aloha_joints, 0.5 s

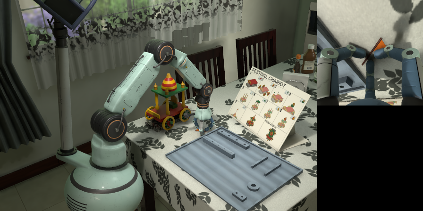R joints 19 35 97 5 38 -40, 466 -168 1, -1 0 -100, 95 31 -1, 19, tips 0 -18 133, 15 9 132, -15 9 133. Torso joints 191. Base. Camera -853 -871 961, 71 53 -47, 57 -82 -6
[0.325, 0.612, 1.696, 0.092, 0.669, -0.703, 0.14, 0.000, -0.018, 0.133, 0.015, 0.009, 0.132, -0.015, 0.009, 0.133, 0.191, 0.000, 0.000, 0.000]

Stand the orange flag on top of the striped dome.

[0.325, 0.614, 1.696, 0.091, 0.668, -0.702, 0.01, 0.000, -0.008, 0.133, 0.007, 0.004, 0.133, -0.007, 0.004, 0.133, 0.191, 0.000, 0.000, 0.000]
